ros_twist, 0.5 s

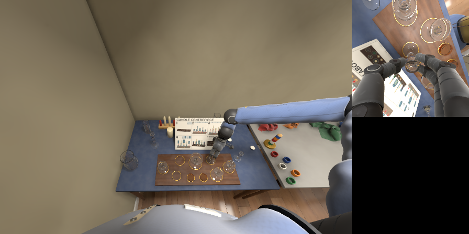R 533 -302 159, -2 1 -100, -80 60 3, 22, tips 0 -21 176, 15 22 178, -15 24 177. Base. Camera 136 -9 984, 68 0 -74, -1 -100 0

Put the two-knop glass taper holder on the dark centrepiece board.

twist: {linear: {x: 0.000, y: 0.000, z: -0.003}, angular: {x: 0.00, y: 0.00, z: 0.00}}
gripper: {position: 0.031}
thumb: {thumb_x: 0.000, thumb_y: -0.054, thumb_z: 0.020}
index: {index_x: 0.000, index_y: 0.048, index_z: 0.014}
middle: {middle_x: 0.000, middle_y: 0.048, middle_z: 0.014}
cmd_vel: {linear: {x: 0.000, y: 0.000}, angular: {z: 0.002}}
